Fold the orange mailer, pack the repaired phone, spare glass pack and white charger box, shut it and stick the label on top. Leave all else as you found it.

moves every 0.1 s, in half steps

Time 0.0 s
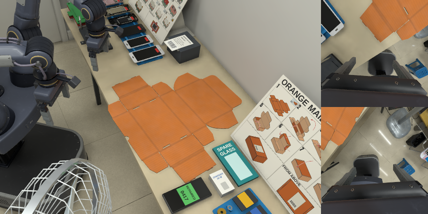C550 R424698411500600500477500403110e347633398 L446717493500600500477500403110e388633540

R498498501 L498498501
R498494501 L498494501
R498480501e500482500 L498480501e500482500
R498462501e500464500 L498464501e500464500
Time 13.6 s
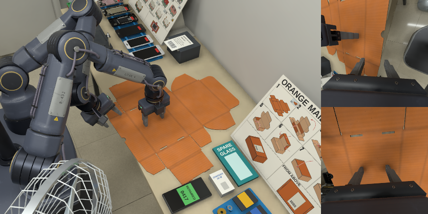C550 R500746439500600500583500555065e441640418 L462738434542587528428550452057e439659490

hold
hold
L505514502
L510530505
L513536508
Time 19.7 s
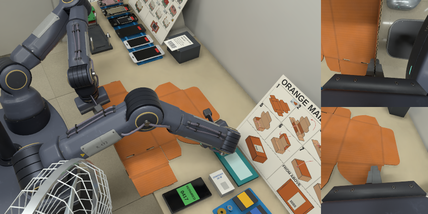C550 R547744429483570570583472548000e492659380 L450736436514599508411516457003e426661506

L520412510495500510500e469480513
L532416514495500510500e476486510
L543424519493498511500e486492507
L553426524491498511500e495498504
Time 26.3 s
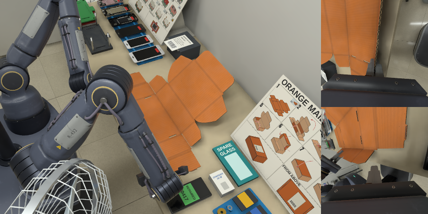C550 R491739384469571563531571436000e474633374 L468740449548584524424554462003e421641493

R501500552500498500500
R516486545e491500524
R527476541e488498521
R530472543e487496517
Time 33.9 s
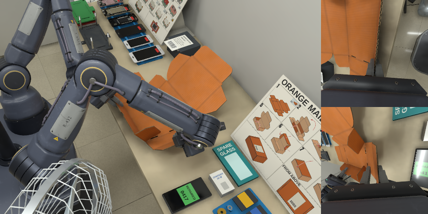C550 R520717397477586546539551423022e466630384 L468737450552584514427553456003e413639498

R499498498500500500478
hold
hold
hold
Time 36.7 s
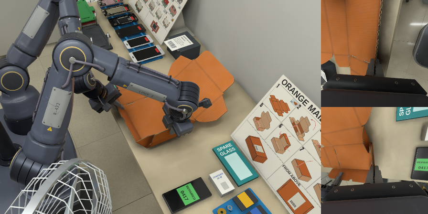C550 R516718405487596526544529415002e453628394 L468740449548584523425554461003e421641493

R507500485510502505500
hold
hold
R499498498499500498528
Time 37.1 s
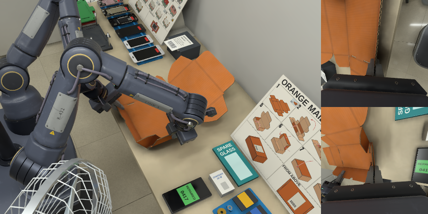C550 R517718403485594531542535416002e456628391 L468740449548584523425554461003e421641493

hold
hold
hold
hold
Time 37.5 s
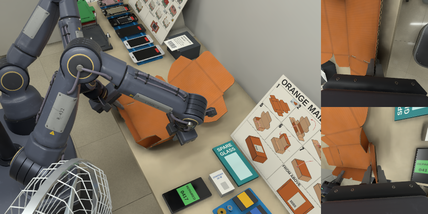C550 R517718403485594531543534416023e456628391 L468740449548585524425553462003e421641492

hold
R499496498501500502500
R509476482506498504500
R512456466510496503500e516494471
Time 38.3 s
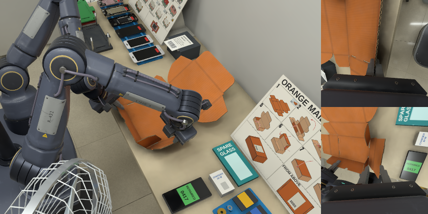C550 R515710396489595529561529426030e447620383 L468740449548585524425553462003e421641492

R442490497486452460500e398464467
R440488497484450461500e396470462
R438488498484452461500e395476452
R441488499486452460500e398484450
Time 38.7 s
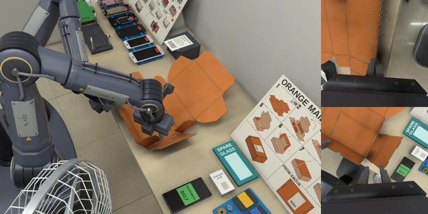C550 R502708395510598518588500452030e425613374 L468740449548585524425553462003e421641492

R441498506486450460500e403494457
R444510515485450463500e417502467
R452532525486448465500
R459550535484446467500
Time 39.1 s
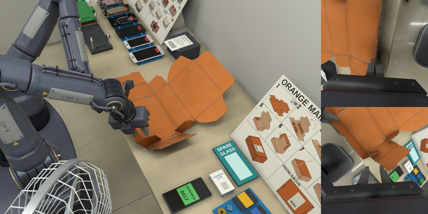C550 R489710398534593517594467494030e408613366 L468740449548585524425553462003e421641492

R462564543486446471500
R463570547486448471500
R473570543490454476500
R487562536492466482500
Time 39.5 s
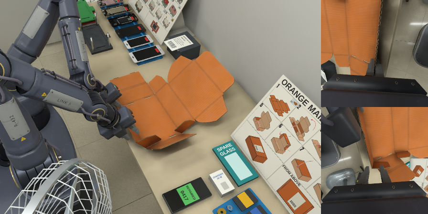C550 R482725407545586522580450532030e412613371 L468740449548585524425553462003e421641492

R507556525497482491500
R519554519
R527550516
R524546513
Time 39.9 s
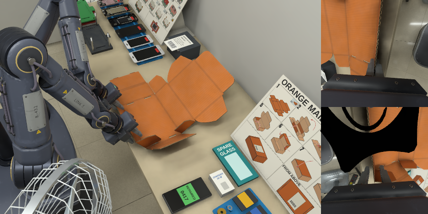C550 R486737412547585524575447539030e428616384 L468740449548585524425553461003e421641492

R513526506
R503508503500500500470
hold
R499498498
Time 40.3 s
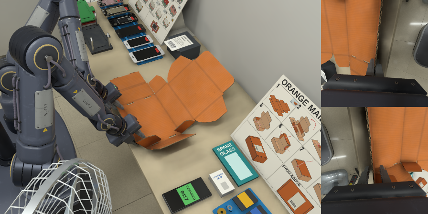C550 R487741413547585524575447539030e433618388 L468740449548585524425553462003e421641492

hold
hold
hold
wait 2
L497504499501500502521
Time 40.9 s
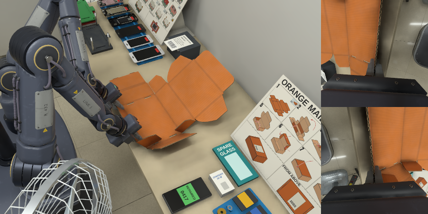C550 R488741413547585524575447539003e433618388 L468740449547585524425553461003e421641492

hold
hold
hold
R497500499500500500500
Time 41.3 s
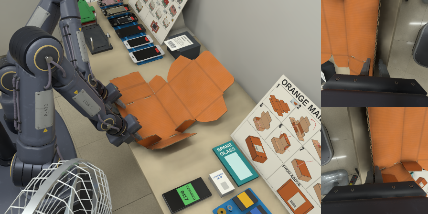C550 R488740413547585524575447539003e433618387 L468741449547585524424552461024e422641492

hold
L491480492
L475448483
L464436483494494500500
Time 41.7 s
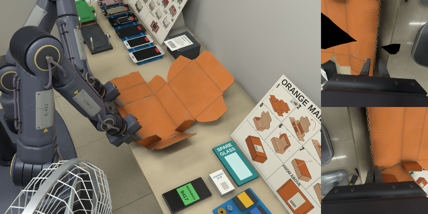C550 R487741413547585524575447539003e433618387 L467738448547585524424552461024e418637491

L463448492482484502500
L466466505468474505500
R500498500 L465478516458466506500e404482535
L465486522454462507500
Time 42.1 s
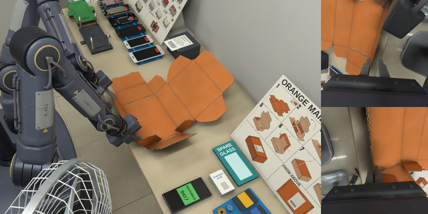C550 R487741413547585524575447539003e433618387 L458727448541590513432540439024e400630495

L469490526452462508500
L472492524452462508476
L474492522452462508500
L474492522452462508500e420510519
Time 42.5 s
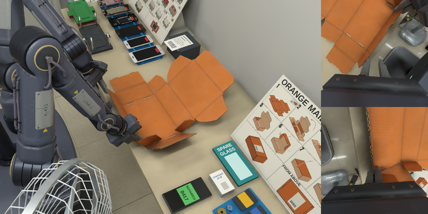C550 R487741413547585524575447539003e433618387 L452725453535593491452509413019e379628498

L473494526452462508500e422522527
L476500527452462508500e432534536
L480506528453462510500e442548545
L486514528455462516500e461558554
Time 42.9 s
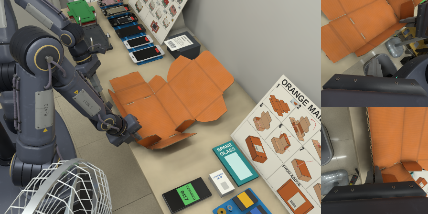C550 R487741413547585524575447539003e433618387 L447725459535588468479474406000e365635506

L491524529457464521500e477566557
L493534528456464526500
L495540529456464526500
L497544533456464526500
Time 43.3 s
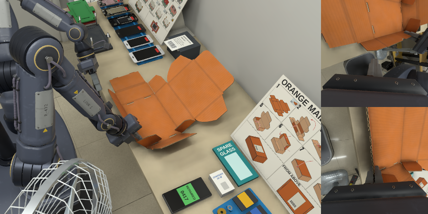C550 R487740413547585524575447539003e433618387 L446732466532580449510443418000e361650517

L498542532458466525500
L498532526469474519500
L498516511484488510500
hold
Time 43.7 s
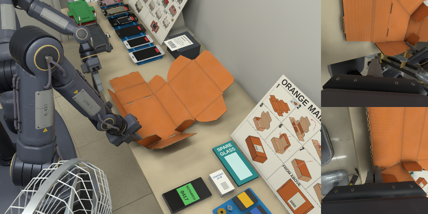C550 R487740413547585524575447539003e433618387 L446739471532570437532429437000e359662523

hold
hold
hold
L501498497
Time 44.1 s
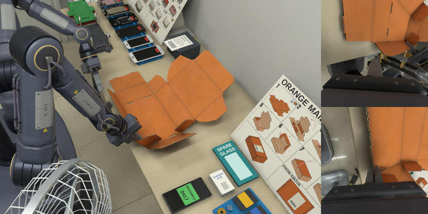C550 R487740413547585525575447539003e433618387 L446739471532571437532429437000e359662523

hold
L501498497
hold
hold
L514504478500498500500
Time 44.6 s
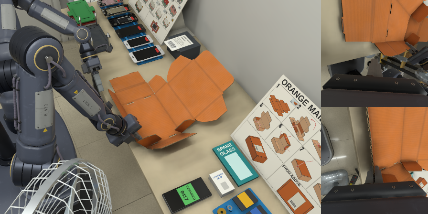C550 R487740413547585524575447539003e433618387 L446739471532571437532429437000e359662523

L531506462
L543498470
L547484488
L549474496
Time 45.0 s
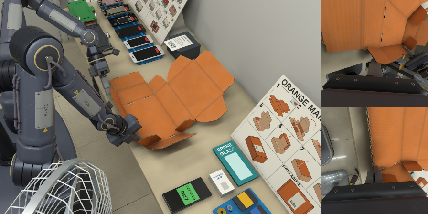C550 R488741413547585524576447539003e433618387 L456738466533571437533429437000e369661525

L551472495
L552476486e545500501
L553480475e551504501
L552488467
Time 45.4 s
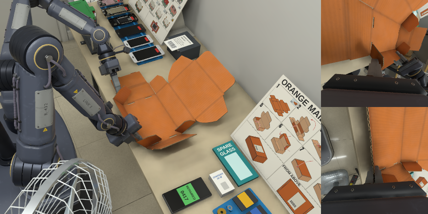C550 R488741413547585524576447538003e433618388 L467733463532571437533429437000e379661525

L547496465
L536502456
L519504445
L503504440
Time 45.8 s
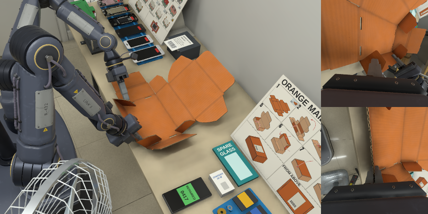C550 R488741413547585524576447539003e433618388 L474734454532571437533429437000e391660523

L493502449
L496498499
L498496556
L478494577e439520521
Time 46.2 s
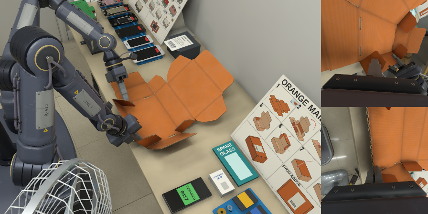C550 R487741413547585525575447539003e433618387 L473734457533571437533429438000e390660523

L458492576e426514517
L479490579e447514512
L515486588e482518508
L543490589e512528511
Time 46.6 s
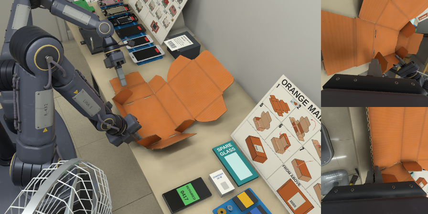C550 R487741413547585525575447539003e433618387 L471731475533570437533429438000e379663526

L556496582e533532510
L565500577e548538509
L570504573e557540506
L572514566e566540501
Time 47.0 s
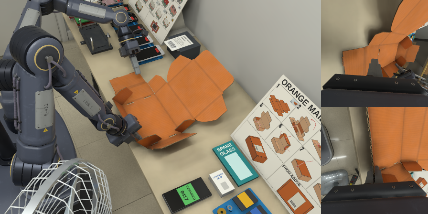C550 R487740413547585525575447539003e433618387 L485732492533570437533429438000e388671528

L573524559e571546497
L576536548e578556492
L576544529e578556486
L566538484e566536482
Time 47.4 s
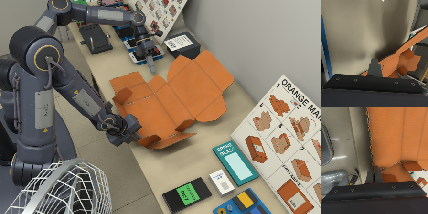C550 R487740413547585525575447539003e433618387 L501741501532570437533429438000e404682526

L551524446e551518482
L517492444
L485466457
L472456461
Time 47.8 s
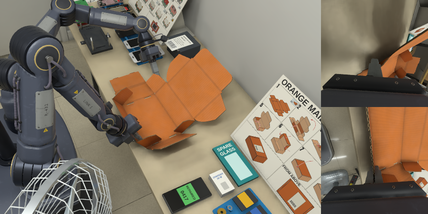C550 R487741413547585524576447539003e433618387 L504739491533571437533429437000e408681524

L473464452
L480474441
L486484435
L492494433
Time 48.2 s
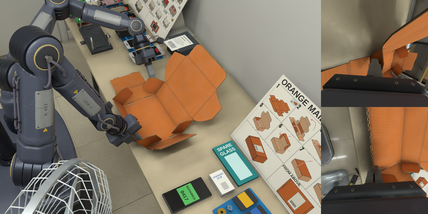C550 R487741413547585524576447539003e433618388 L500733478533571437533429437000e405674524

L496502434
L511508439e524500490
L525510445e538512487
L539516453e549520483
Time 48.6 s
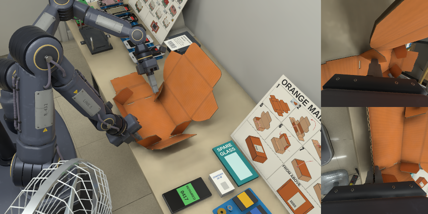C550 R488741413547585524576447539003e433618388 L503735466533571437533429437000e409673522

L539520472
L501502508
L458480550
L456474581
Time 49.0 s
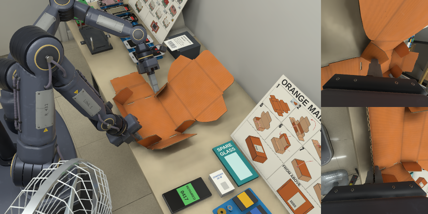C550 R487740413547585524575447539003e433618388 L501735471533571437533429437000e409674522

L472478590
R501498497503500501500 L467470581503500501500e458494514
R501498496508500504500 L448456564506500504540e446474510
R499496496510500505500 L435454552508500504540
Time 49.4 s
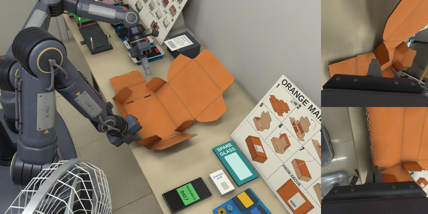C550 R488740413546585526576447538003e435618385 L494729486532572439534431436000e399671525

R501496496510500505500 L430462548510500503540
R501498497508500504500 L421478542510502505540
R501498497508500504500 L416490538511502509536
R501498497510500505500 L412496534513500508500
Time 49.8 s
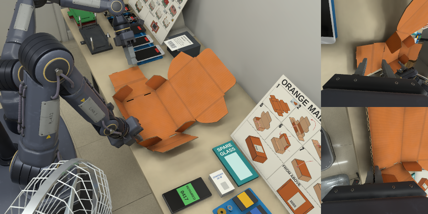C550 R488740413543584532578447535003e441617379 L475724497528579445537438430050e384661524

R501498497510500505500 L417500531513500506500
L447500518508500504500e459484493
R499500498 L480500505
hold
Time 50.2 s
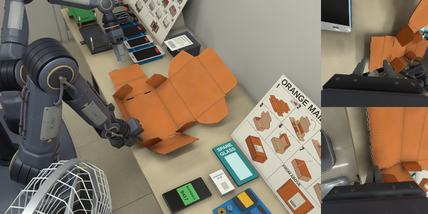C550 R488740413542584535578447533003e444617374 L466724501527582449538442428050e375656522

hold
L504514488
L510532480
L512538473
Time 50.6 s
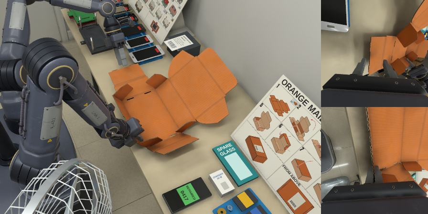C550 R488740413542584535578447533003e444617374 L467727499527582449538442428050e376658523

L512536473500498500500
L512536473
L511530475
L509506478
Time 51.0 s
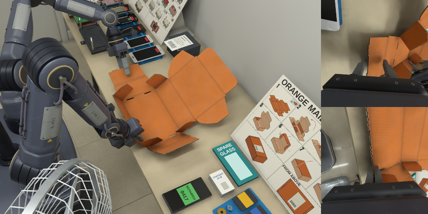C550 R488740413542584535578447533003e444617374 L470735493527582449538442428050e380660524

L508478480503500501500
L507462485505500502500
L506460485505500502500
L506462485505500502500
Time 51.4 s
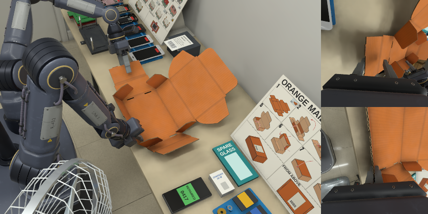C550 R488740413542584535578447533003e444617374 L471728490526584452539445426050e382656522

L507462485504500501471e505482490
L507462483505500502500
L505464484505500502500
L508464480505500502500
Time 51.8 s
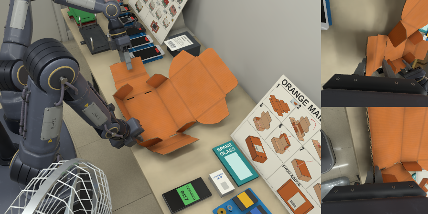C550 R488740413542584535579447532003e444617374 L473721487524586455540449424038e383651519

L508468480505500502500
L504482488
L499492498
L499496503500500500500
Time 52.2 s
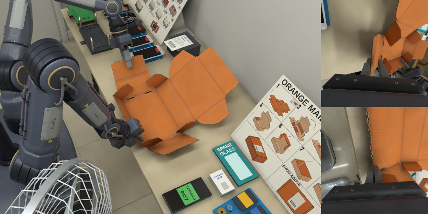C550 R488740413542584535579447532003e444617374 L474717486523587456541451423022e384648517

L498498501500500500478
hold
hold
L499498498
hold
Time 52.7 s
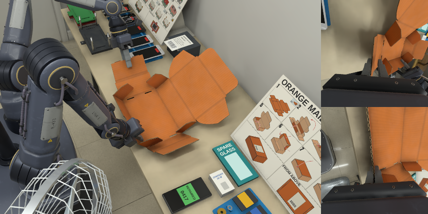C550 R488740413542584535579447532003e444617374 L474717486523587456541450423018e384648517

hold
hold
hold
L499498498503500501500
R499502498493500498500 L502496493510500505500
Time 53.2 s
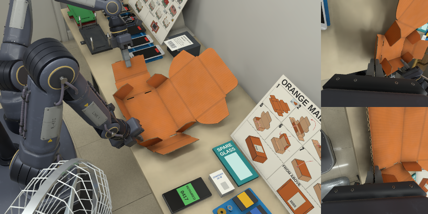C550 R488740413542584535579447532003e444617374 L474717486523587456541451423002e384648517

R500504500490498495500 L504496488515500507500
R500506500487498494500 L506498485516500509500
R499506498487498494500 L507502483516500509500
R497506499487500494500 L508504480516500509500
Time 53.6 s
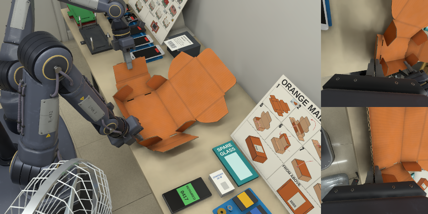C550 R488740413545584530577447536003e439617381 L475718483518592466543462418002e390644513

R497508499487500494500 L511500475518500509500
L518490460528500514500
L527478444539500520500e587480447
L534476433546500524500e608488433
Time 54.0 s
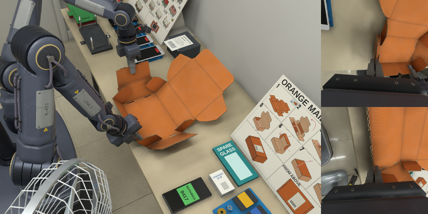C550 R488741413548584525575446539003e434618388 L479716475508599486546484413002e402640505

L535486431546500524500
L535498431546500524500
L535506429545500525500
L533518431544500523500
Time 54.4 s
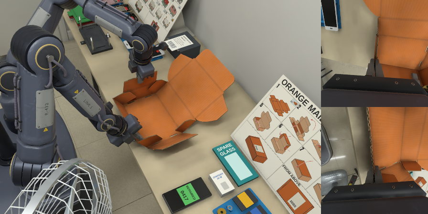C550 R488741413548584525575446538003e433618388 L487715461489597521546524414002e427641486

L528522440536500519500
R496504501 L507508483505500502500
L483488529469500483500e441480575
L466480560450500473500
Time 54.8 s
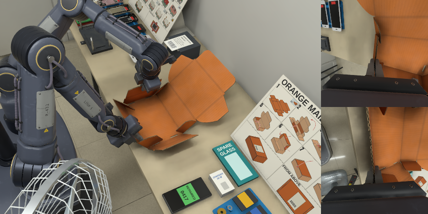C550 R488741413548584525575446538003e433618388 L489717457485595528544531416002e432643481

L464484567449500473500
L465494563451500475500
L465502565451498475500
L465510563453498474500e391516576
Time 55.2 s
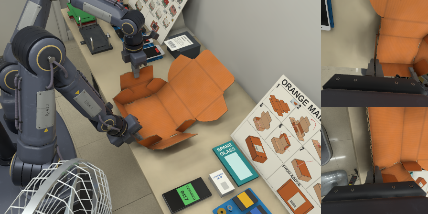C550 R488741413547584525575446539003e434618387 L481715471505599491546490412002e407639502

L468516560455498475500
L479510537473498484500
L493502515
L500498500500500500500
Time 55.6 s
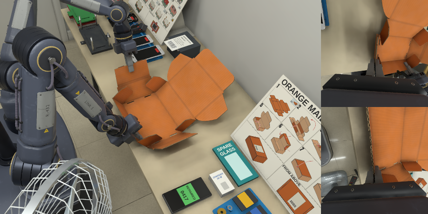C550 R488741414547584526575446539003e435618387 L477718480517594469544465417002e393643511

hold
hold
L500498500502500499528
hold
